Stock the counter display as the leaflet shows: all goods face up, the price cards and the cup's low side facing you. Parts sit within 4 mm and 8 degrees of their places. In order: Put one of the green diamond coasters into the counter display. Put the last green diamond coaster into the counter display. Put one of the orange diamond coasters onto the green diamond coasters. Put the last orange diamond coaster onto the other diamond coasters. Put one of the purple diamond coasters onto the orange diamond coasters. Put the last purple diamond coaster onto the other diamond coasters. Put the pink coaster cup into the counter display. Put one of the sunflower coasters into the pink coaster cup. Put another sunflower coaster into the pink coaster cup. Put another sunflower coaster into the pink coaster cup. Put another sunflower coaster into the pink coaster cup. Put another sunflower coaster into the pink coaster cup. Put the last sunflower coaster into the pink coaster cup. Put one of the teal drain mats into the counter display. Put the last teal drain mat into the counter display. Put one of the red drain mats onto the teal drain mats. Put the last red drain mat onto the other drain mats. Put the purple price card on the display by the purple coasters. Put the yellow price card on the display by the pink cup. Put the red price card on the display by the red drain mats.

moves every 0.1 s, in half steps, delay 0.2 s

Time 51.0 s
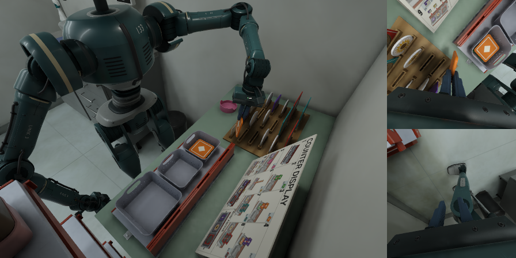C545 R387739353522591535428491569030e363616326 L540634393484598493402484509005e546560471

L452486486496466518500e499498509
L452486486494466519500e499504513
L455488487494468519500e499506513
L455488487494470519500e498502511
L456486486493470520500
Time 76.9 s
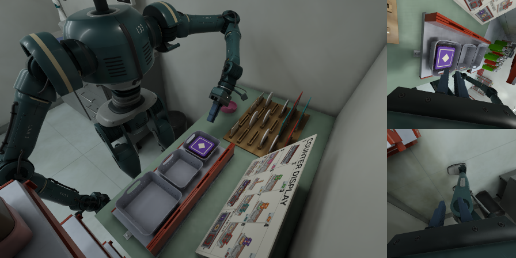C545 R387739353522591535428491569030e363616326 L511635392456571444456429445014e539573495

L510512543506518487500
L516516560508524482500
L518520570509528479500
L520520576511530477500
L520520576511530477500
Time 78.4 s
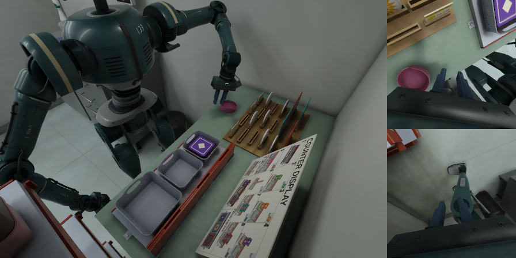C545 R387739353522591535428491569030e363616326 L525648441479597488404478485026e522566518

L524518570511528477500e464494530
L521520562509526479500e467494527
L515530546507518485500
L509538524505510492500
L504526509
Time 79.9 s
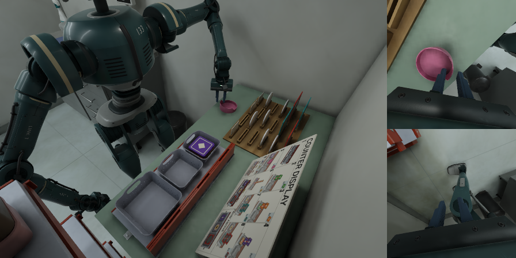C545 R387739353522591535428491569030e363616326 L531665462500600500402500520026e518565522

hold
L500500500
hold
L500500500500500500474
hold
hold
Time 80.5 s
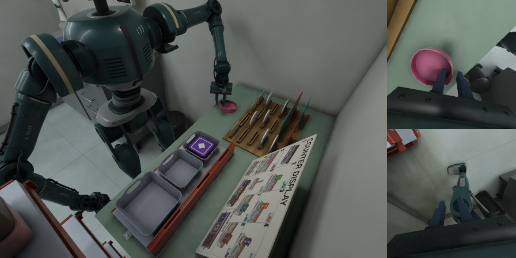C545 R387739353522591535428491569030e363616326 L531668462500600500402500520023e519566521

hold
hold
hold
L499496498
L496472489500496500500
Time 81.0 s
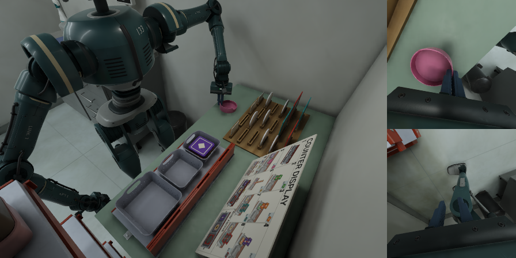C545 R387739353522591535428491569030e363616326 L531668462500600500402500520003e519566521

L491446476500488500500
L478448448500476500500
L469464424500466500500
L466474410500462500500
L464478411500460500500e563522434
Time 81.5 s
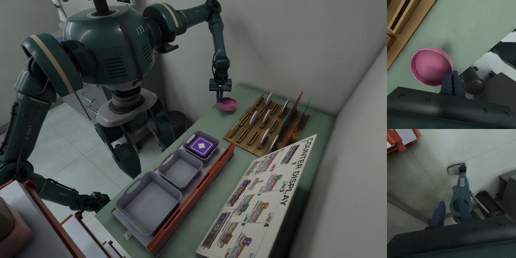C545 R387739353522591535428491569030e363616326 L527658452500600500400500504003e522567519

L462480412498460501500e562516421
L464478411497460499500
L465478413500460500500
L465478413500460500500
L464480411498460501500
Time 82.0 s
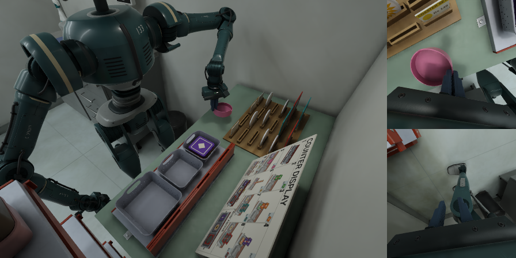C545 R387739353522591535428491569030e363616326 L517652429500600500405500468003e537572497

L462480412498460501500
L465480413498460501500
L464478411498460501500
L464478411500460500500
L465478413500460500500e500504393
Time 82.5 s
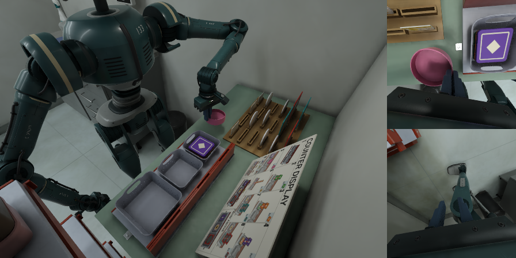C545 R387739353522591535428491569030e363616326 L508647406500600500423500436003e545577470

L465478413498460501500
L465478413498460501500
L462478412498460501500
L464478411500460500500
L464478411500460500500
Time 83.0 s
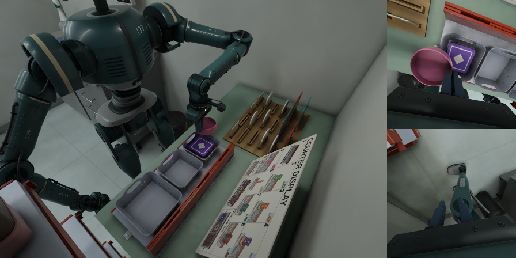C545 R387739353522591535428491569030e363616326 L498641382500600500451500413003e543579443

L465478413498460501500
L465478413497462499500
L464478411497462499500
L464482411500460500500
L466490415500460500500
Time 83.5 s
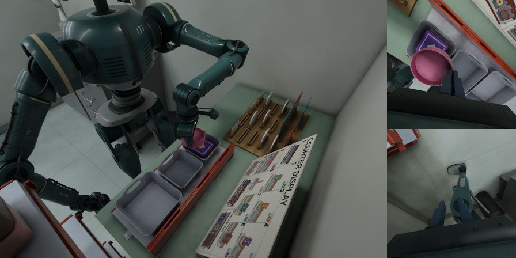C545 R387739353522591535428491569030e363616326 L489635359500600500485500401003e533579420

L469518424498466501500
L475548439498472501500
L485562465498484501500
L494556485497494499500
L501534497
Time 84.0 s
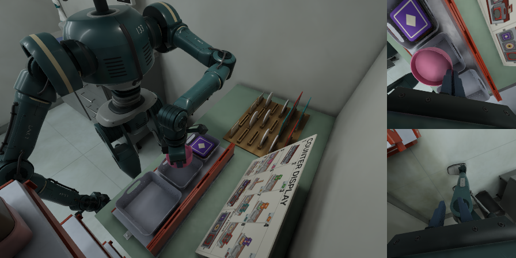C545 R387739353522591535428491569030e363616326 L481642341500600500513500401003e520582406

L500512500500500500500
hold
hold
L503522501
L503546501
L501560502503500501500
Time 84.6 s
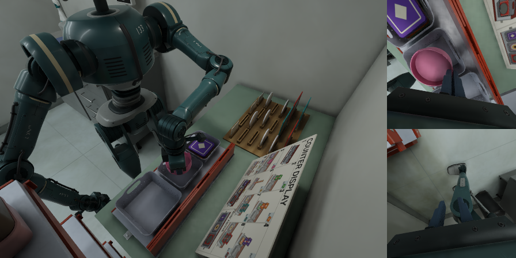C545 R387739353522591535428491569030e363616326 L481646341500600500514500401003e519585406

L501560502
L501552502
L503542503
L501524502
hold
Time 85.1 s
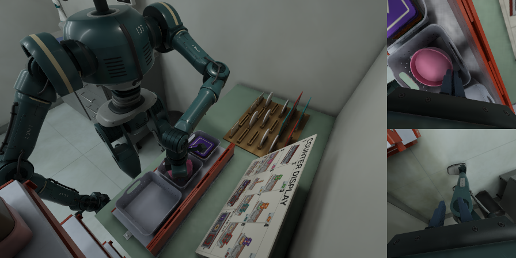C545 R387739353522591535428491569030e363616326 L481660341499600501514501401003e516592407

L500504500
hold
L500500500
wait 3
L500500500500500500510
L500500500500500500509
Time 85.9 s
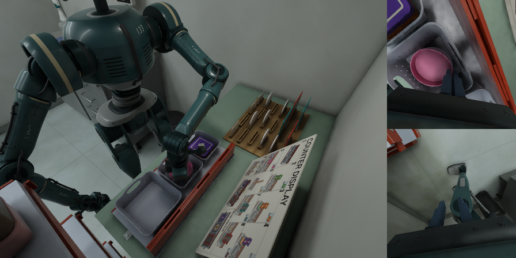C545 R387739353522591535428491569030e363616326 L481662341499600501514501401003e516592407

hold
hold
L500498500
L500480500
L500454500501500502500
L500432500
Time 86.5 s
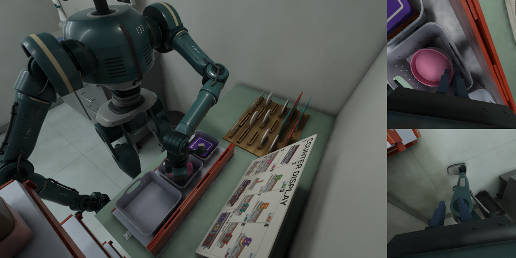C545 R387739353522591535428491569030e363616326 L481662341499600501514501401012e517592407

L499420498
L499426498
L500442500
L498468501
L500490500
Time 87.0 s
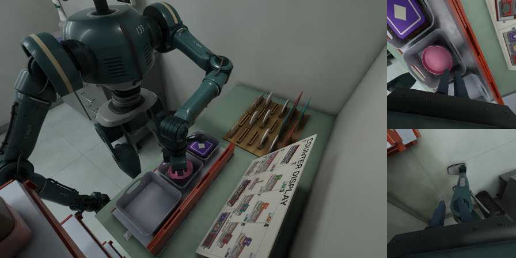C545 R387739353522591535428491569030e363616326 L481644341499600501514501401012e520583406

hold
hold
hold
B501501493
B502503479
B504506461
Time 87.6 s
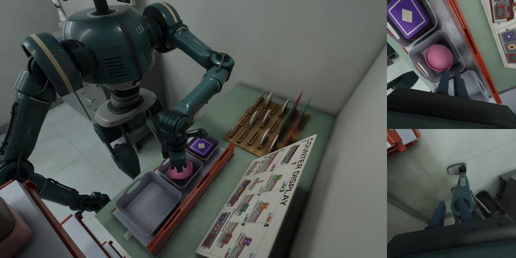C545 R387739353522591535429491569030e362616327 L481641341499600501513501401012e520582406

B505509447
B506510437
B506511433
B507510433
B506509441
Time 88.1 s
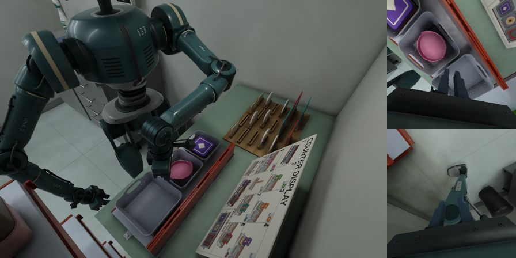C545 R378739362528591530443491582030e349616341 L468641332499600502494502400012e519583388

B505507452
B503505468
B501502485
hold
hold
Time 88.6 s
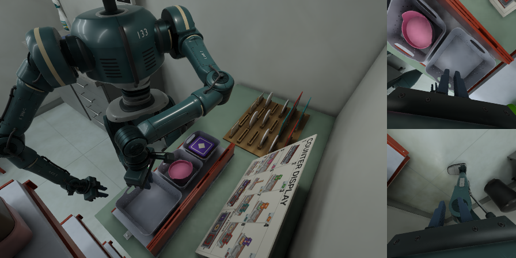C545 R373739371532591525456491590030e340616354 L457641327499600502478502402012e515583374

hold
hold
L523498511498512501512
L551496521497524499500
L572494533497532497500
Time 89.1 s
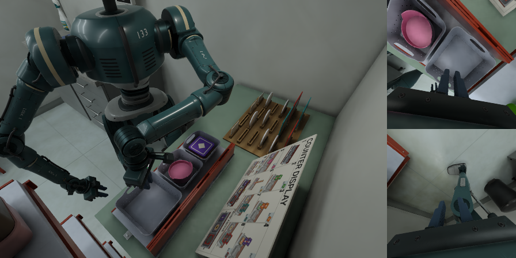C545 R373740370532591525456491589030e340616354 L458641328499600501476501403017e517582375

L580494536495536498500
L583494539496538500500
L585494539497540499500
L585494539497540497500
L584494537495538498500
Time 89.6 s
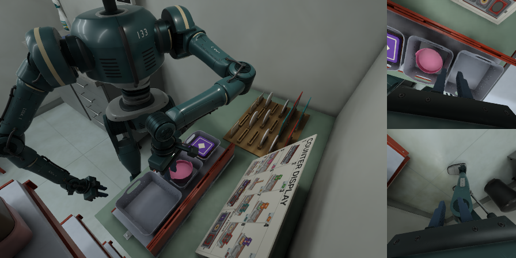C545 R373739370532591525456491589030e340616354 L479640337500600497445498416024e537580388

L584492537496538500500
L585492539497540499500
L585494539497540497500
L585496539495540498500
L585494539495540498500
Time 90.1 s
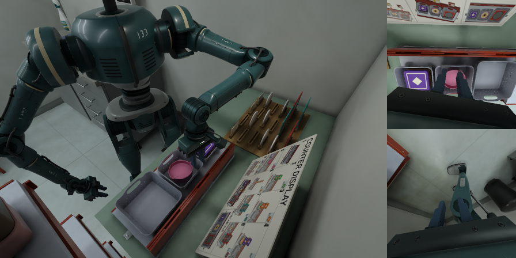C545 R373739370532591525456491589030e340616354 L502638347500600493419495441024e553576407

L583492539495540498500
L583492539497540499500
L584494537497538499500e524478581
L584494537495538498500
L583494539495540498500
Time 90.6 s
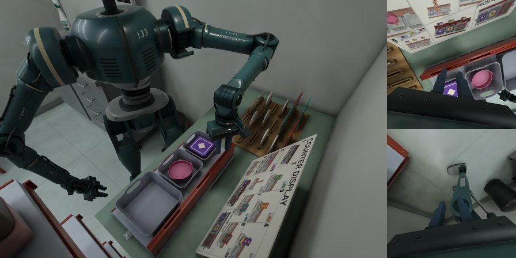C545 R373739371532591525456491589030e340616354 L524636357497599489404494474024e562572429

L583494539495540498500
L583494539497540499500
L585494539497540497500
L583494539495540498500
L583494539495540498500
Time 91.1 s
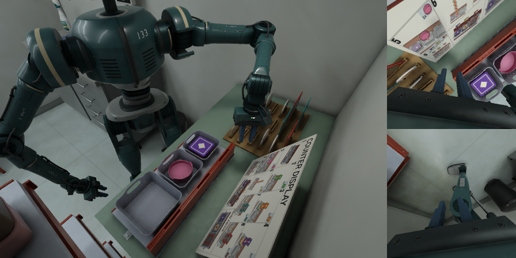C545 R373739370532591525456491589030e340616353 L547635367494599485401495510024e564570449

L583494539496540500500
L583494539497540499500
L583494539497540497500
L581494538495540498500
L574498536495536498500
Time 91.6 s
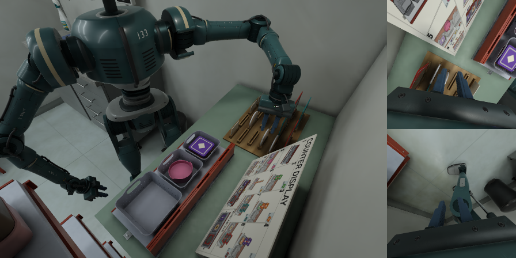C545 R373739370532591525456491589030e340616353 L569633377490598484411498545024e562569461

L554516525497526499500
L531530514499514498500
L512526504500506500500
hold
hold
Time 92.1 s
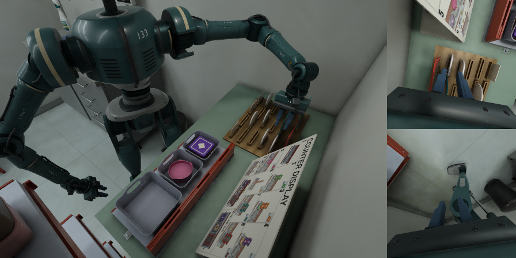C545 R373739370532591525456491589030e340616353 L581637383487598484421500562024e562569462

hold
L500524500e501494497
L500550500499500498500e501502491
L500562500
L499564503
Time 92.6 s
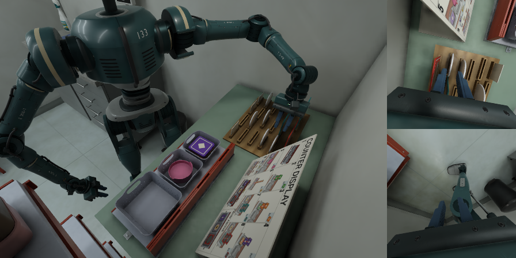C545 R372739370532591525456491589030e340616354 L581642383487598483421500562024e562569461

L498558501
L498550501
L500528500
hold
L500500500501500497500
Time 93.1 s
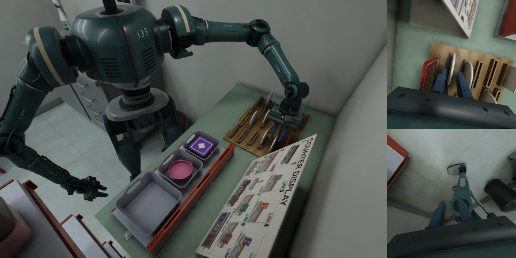C545 R373739370532591525456491589030e340616354 L581656383487598483421500562024e563573458

hold
L500500500500500500500
hold
hold
L500500500500500500476
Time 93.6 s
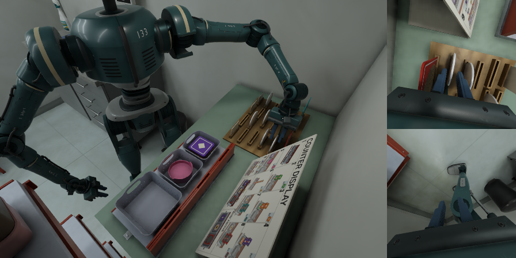C545 R373739370532591525456491589030e340616354 L581656383488598484421501562024e563573458

hold
hold
hold
hold
hold
L498494501
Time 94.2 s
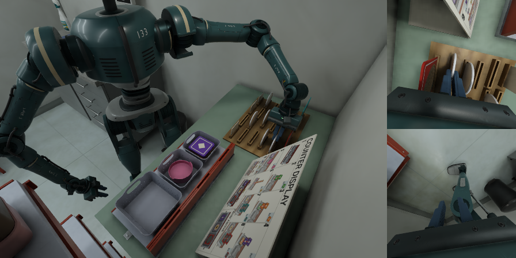C545 R373739370532591525456491589030e340616354 L581656383488598484421501562004e563573458

L498466501
L498436501
L496408500501498502500
L490398497501496502500
L467416491501486508500
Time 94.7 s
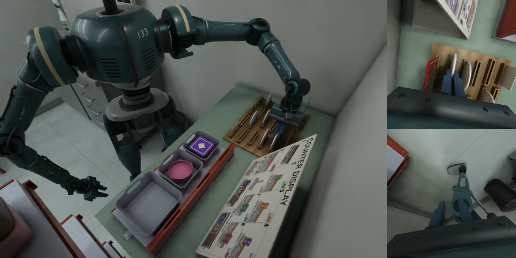C545 R373739370532591525456491589030e340616354 L580647383488598484421501562004e562570461

L438444483502476516500
L421478478503470520500
L416500476503468520500
L414510477501466521500
L416510476501466521500
